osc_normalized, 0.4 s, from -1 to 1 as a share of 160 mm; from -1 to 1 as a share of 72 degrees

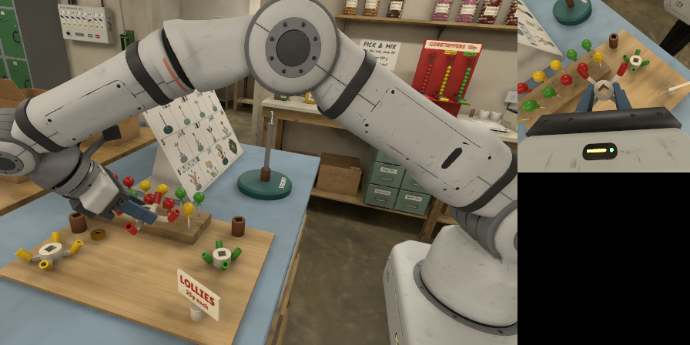R 635 77 112, -39 -58 -71, -83 56 0, 35. Base. Camera 322 466 421, 23 -88 -42, -95 -29 8

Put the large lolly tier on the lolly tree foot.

[-0.100, -0.419, 0.268, -0.002, -0.001, -0.011, 1.00, 0.000, 0.000, 0.000]
